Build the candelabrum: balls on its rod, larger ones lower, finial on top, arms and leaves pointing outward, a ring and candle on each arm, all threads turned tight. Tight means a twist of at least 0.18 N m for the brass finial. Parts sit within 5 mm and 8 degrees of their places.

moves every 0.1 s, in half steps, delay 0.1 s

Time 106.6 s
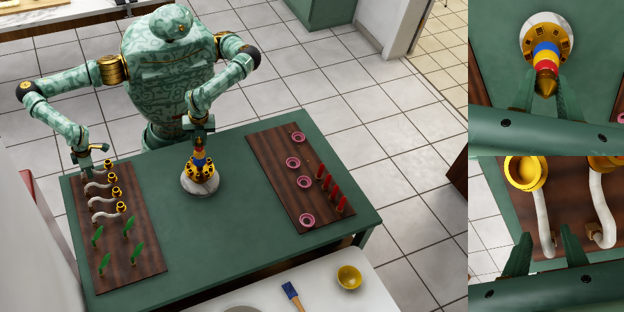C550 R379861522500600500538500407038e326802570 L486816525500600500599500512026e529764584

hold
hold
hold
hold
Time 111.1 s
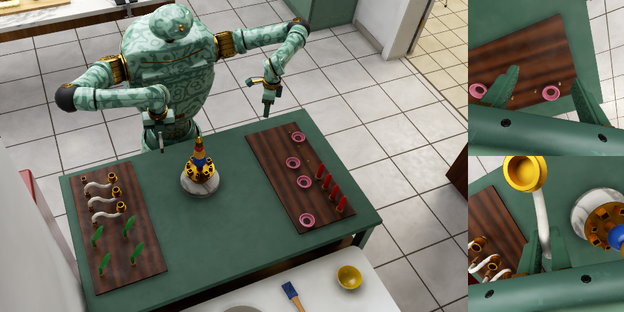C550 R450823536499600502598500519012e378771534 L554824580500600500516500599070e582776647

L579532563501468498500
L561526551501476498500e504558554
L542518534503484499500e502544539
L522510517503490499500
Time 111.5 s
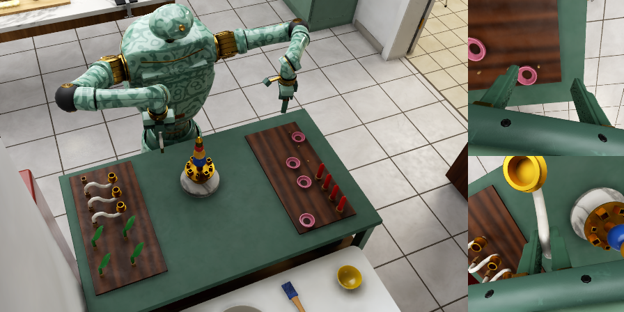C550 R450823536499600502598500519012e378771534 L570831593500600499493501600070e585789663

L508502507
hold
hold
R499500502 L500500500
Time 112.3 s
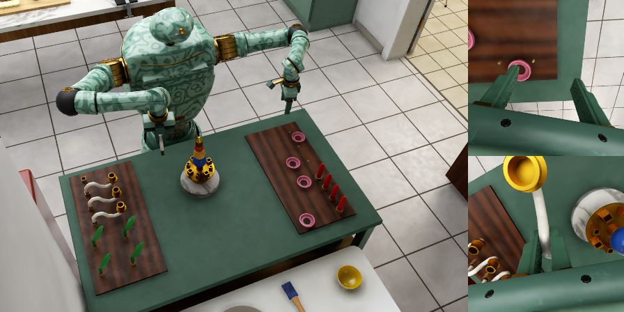C550 R450828536499600502598500519012e378775532 L572837595500600500489500599070e585797665

R500546500e502556480 L501546503e506564496
R499538504e502550482 L499538504e505558497
R499522504e502534486 L499522502498500499500e503538499
R497506503 L499508504e499518502
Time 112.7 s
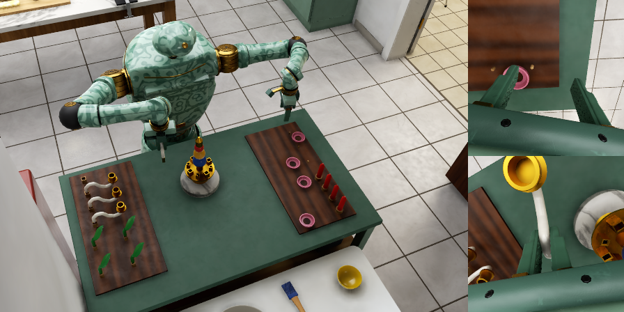C550 R450838536499600502598500519012e379787528 L573847595500600501489499599070e586811663

Le499502502
R499498504498500499500
hold
hold
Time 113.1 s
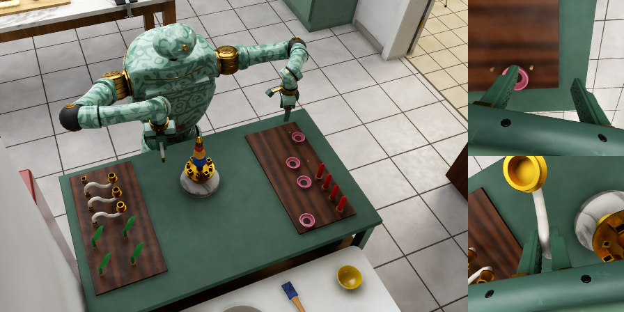C550 R450838536499600501598501519012e379789528 L573847595500600500489500599070e586813664

R515490505502494501500
R532480510500486500500
R548474515500476500500
R554470515500468500500
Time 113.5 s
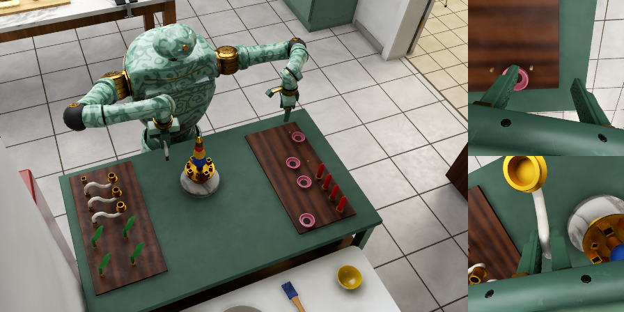C550 R455835538499600502596501527012e383787527 L573847595500600500489500599070e586813663

R556470516500464500500
R558470516500464500500
R557482512500466500500
R554496507500468500500
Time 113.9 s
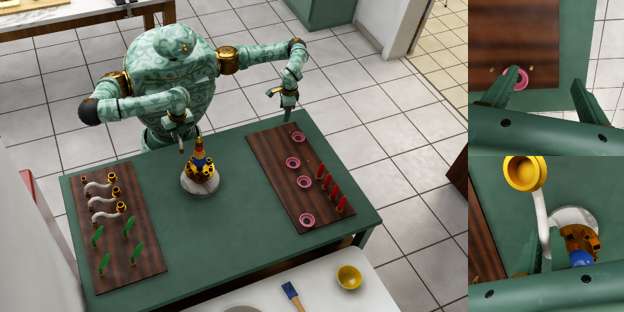C550 R467829541498600501586501551012e396781528 L573847595500600500489500599070e586813663

R536516499501478498500
R517530493 L498498499
R506524494500498500500
hold
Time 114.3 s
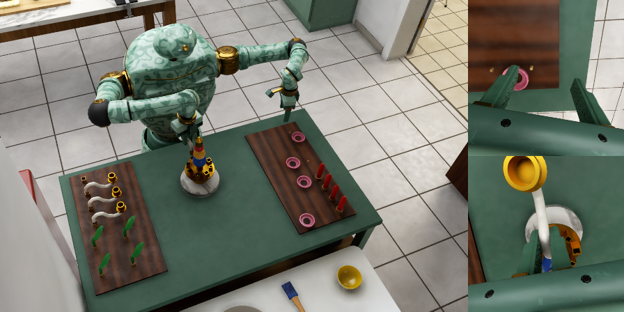C550 R474833540498600502578501562012e404782528 L572847595500600500489500599070e586813663

hold
hold
hold
hold
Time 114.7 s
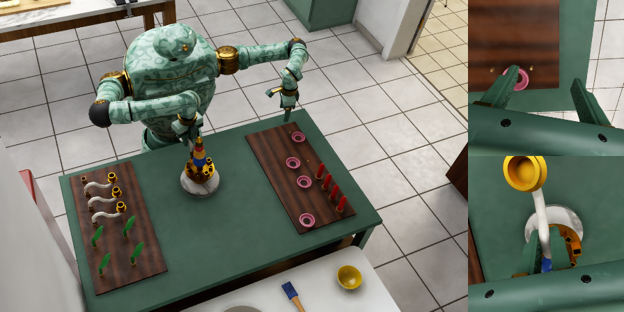C550 R474834540498600501578501562012e405783528 L572847595500600500489500599070e586813663

R498498499
hold
hold
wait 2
R503500499
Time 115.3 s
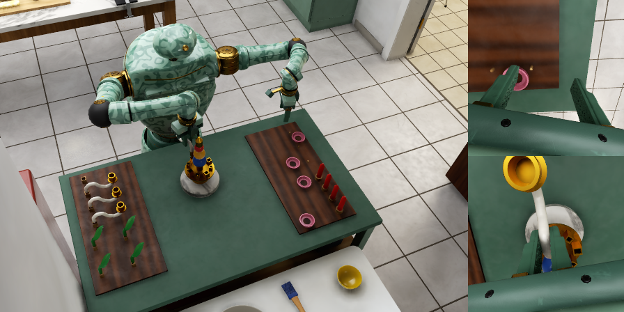C550 R474834540498600501578501562012e404783528 L572847595500600500489500599070e586813663

R504504495
R504506495
R503506497
R502506501
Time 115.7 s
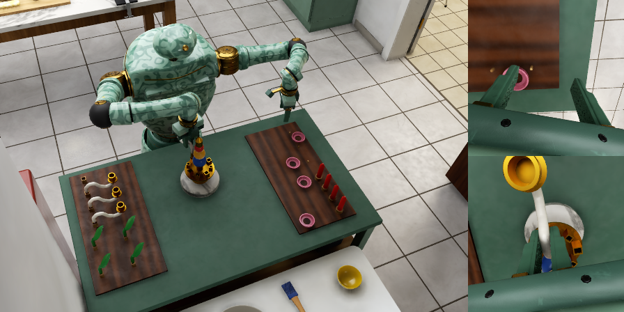C550 R475835539497600501578501562012e405783527 L572847595500600500489500599070e586813663

R499508502
R497508501
R498508499
R499510502
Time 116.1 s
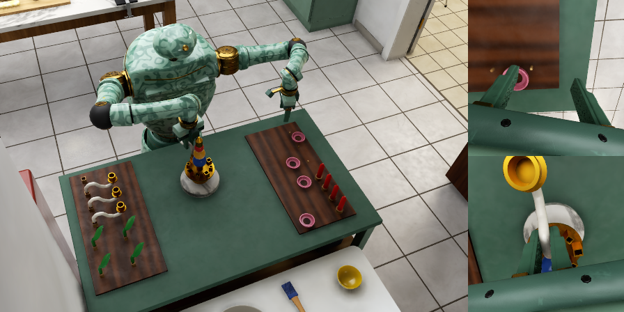C550 R475837539498600501578501562012e405784527 L572847595500600500489500599070e586813663

R499510502
R499508502
R500508500
R500508500
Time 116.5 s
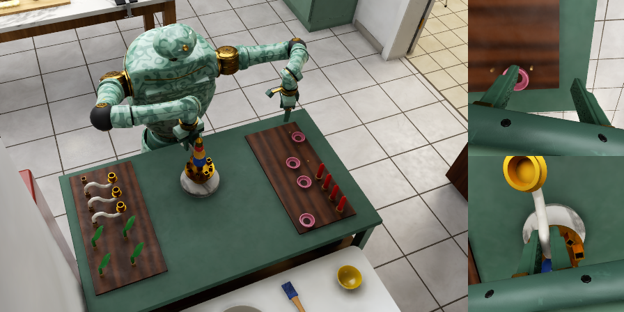C550 R475839539498600501578501562012e405786526 L572847595500600500489500599070e586813663

R497508501
R497508501
R499508502501500498500
hold
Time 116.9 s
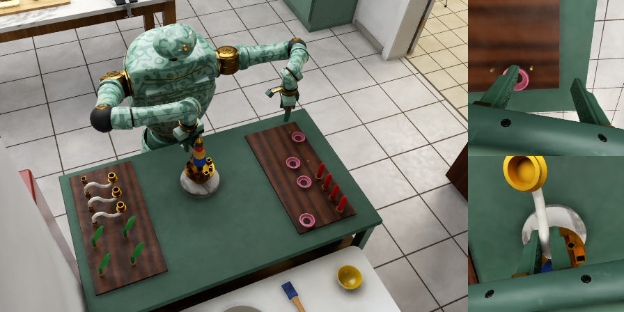C550 R475841539498600501578501562012e405787526 L572847595500600500489500599070e586813663

hold
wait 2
R500500500500500500516
hold
hold
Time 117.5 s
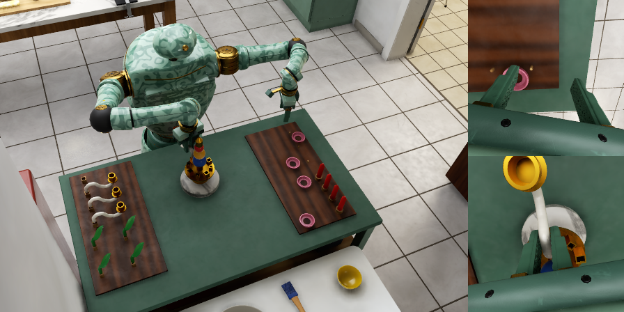C550 R475841539498600501578501562027e405787526 L572847595500600500489500599070e586813663

R499500502
hold
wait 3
R497488503
R493468510
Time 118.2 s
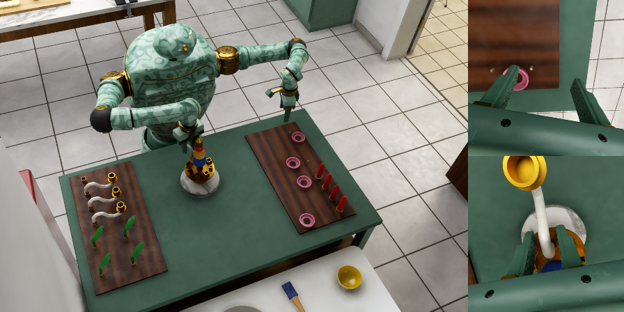C550 R475841539498600501578501562028e405787526 L572847595500600500489500599070e586813663

R479446512500506500510
R465430512500514500500
R442438503500528500500
R423466484500544500500
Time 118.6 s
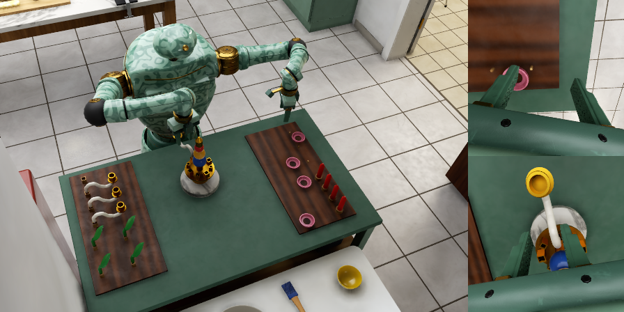C550 R471831541499600501581500558038e401782528 L572847595500600500489500599070e586813663

R411492470500556500500
R405508461500560500500
R407514462499560502500
R407516462499560502500
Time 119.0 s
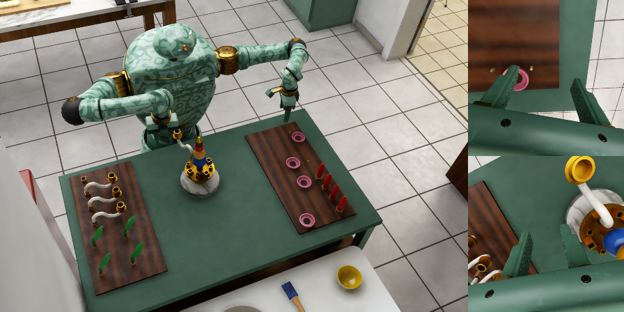C550 R450828534500600502598500518038e382783529 L572847595500600500489500599070e586813663

R410516461499560502500
R406516459499562502500
R408516460497560501500
R408516460497560501500
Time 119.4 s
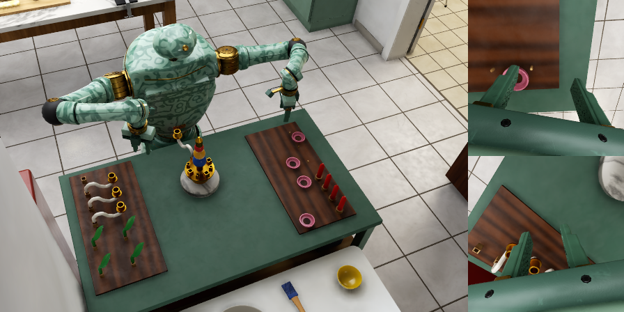C550 R431832526500600501596500473038e362789534 L572847595500600500489500599070e586813663

R406516459499560502500
R406516459499560502500
R408518460499560502500
R410520461499560502500
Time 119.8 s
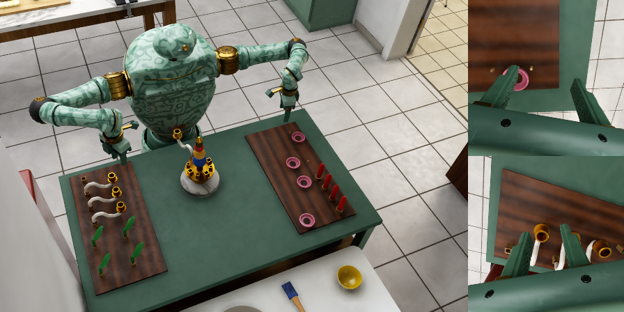C550 R411835517501600501575500434038e347796543 L572847595500600500489500599070e586813663

R415532462497558501500
R428550469497550501500
R447558477499538502500
R472552489499520502500
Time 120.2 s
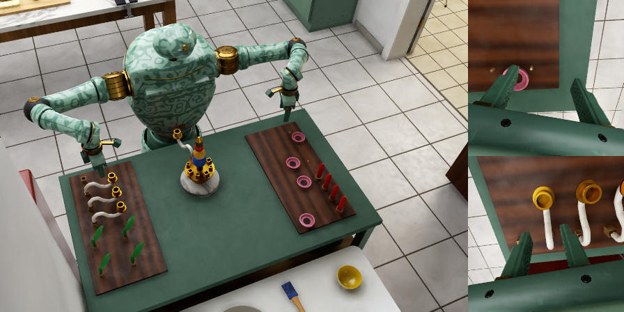C550 R395842510501600500546500411038e338805550 L572847595500600500489500599070e586813663

R490534497
R498514499
hold
R499500502
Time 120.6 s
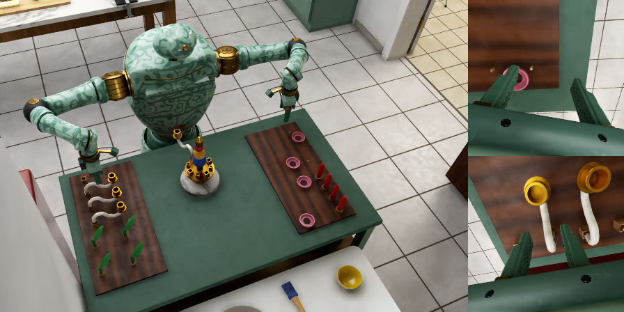C550 R392850508501600500538500408038e336808552 L572847595500600500489500599070e586813663

hold
R492506498
R479516493500502500500
R471528491
R474536490
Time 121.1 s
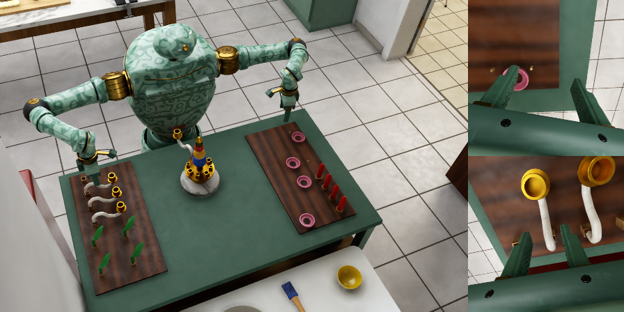C550 R389852507501600500537500407038e335809553 L572847595500600500489500599070e586813663

R483538493
R492534498499500502500
R497522501
R499510502
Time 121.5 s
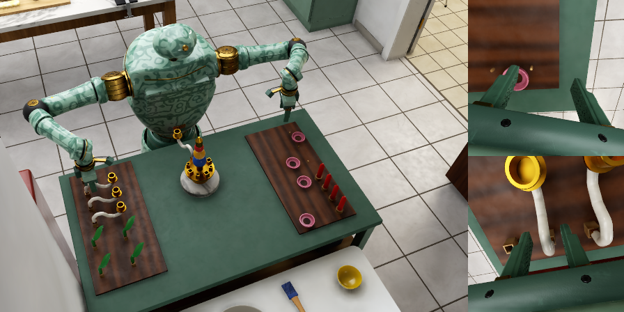C550 R386860506500600500537500407038e334812555 L572847595500600500489500599070e586813663

hold
hold
R500498500500500500472
hold
hold
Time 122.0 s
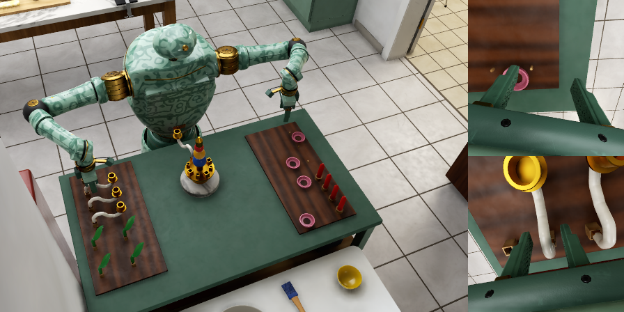C550 R386861506500600500537500407038e333812555 L572847595500600500489500599070e586813663

hold
hold
R499500502500500500497
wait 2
R500490500
R500472500
R499460502500500500490
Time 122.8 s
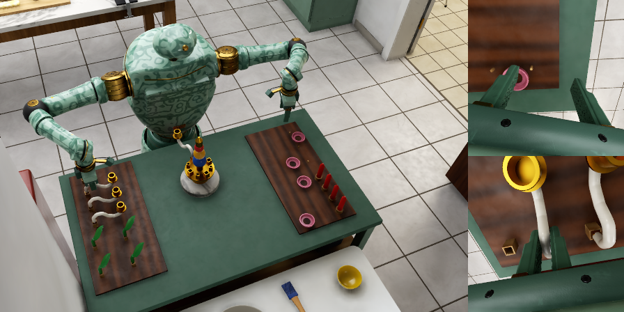C550 R386861506500600500538500407013e333812555 L572847595500600500489500599070e586813663

R499458502
R500470500
R500486500
hold
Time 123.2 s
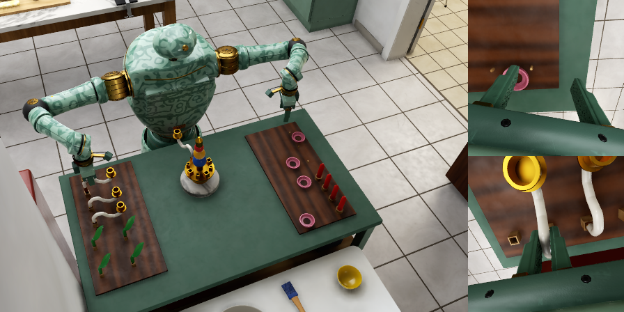C550 R386853506500600500537500407012e334810554 L572847595500600500489500599070e586813663

hold
R501474503
R504446506
R513422517500498500500
